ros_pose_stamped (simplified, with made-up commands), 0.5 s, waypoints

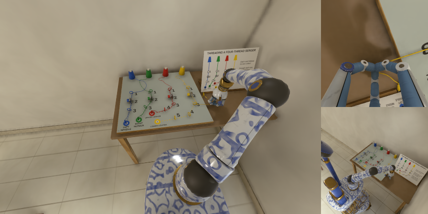R 509 -305 782, 1 0 -100, 84 55 1, 0, tips 0 -6 134, 6 4 134, -5 4 135. Base. Head -6 51. Camera 15 142 1426, 62 -7 -78, -11 -99 0
pose: {position: {x: 0.5090, y: -0.3053, z: 0.7824}, orientation: {x: 0.477, y: 0.879, z: 0.002, w: 0.004}}
gripper: {position: 0.0000}
thumb: {thumb_x: 0.0000, thumb_y: -0.0057, thumb_z: 0.1343}
index: {index_x: 0.0063, index_y: 0.0040, index_z: 0.1338}
middle: {middle_x: -0.0055, middle_y: 0.0042, middle_z: 0.1349}
base: {forward: 0.0000, left: 0.0000, turn_left: 0.000}
head: {pan: -0.113, tilt: 0.897}

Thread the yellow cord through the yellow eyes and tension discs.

pose: {position: {x: 0.5039, y: -0.3116, z: 0.7827}, orientation: {x: 0.477, y: 0.879, z: 0.006, w: 0.003}}
thumb: {thumb_x: 0.0000, thumb_y: 0.0007, thumb_z: 0.1299}
index: {index_x: -0.0012, index_y: -0.0003, index_z: 0.1283}
middle: {middle_x: 0.0027, middle_y: -0.0014, middle_z: 0.1282}
base: {forward: -0.0001, left: 0.0002, turn_left: 0.001}
head: {pan: -0.111, tilt: 0.897}
